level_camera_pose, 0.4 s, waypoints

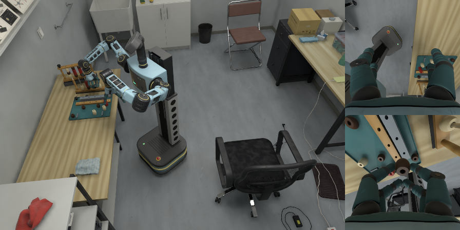R -733 1318 1585, 19 98 -8, 36 1 93, 26, tips 18 -21 131, 19 22 131, -19 8 127, -19 -8 127. L -464 1135 1203, 0 100 0, -100 0 -8, 112, tips 19 66 131, 19 -66 131, -19 -66 131, -19 66 131. Base. Camera 2262, -4 74 68, 100 5 0
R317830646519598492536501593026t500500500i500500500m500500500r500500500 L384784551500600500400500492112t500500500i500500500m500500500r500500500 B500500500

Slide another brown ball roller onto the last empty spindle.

R301819677520598496520500598011t500509498i500485496
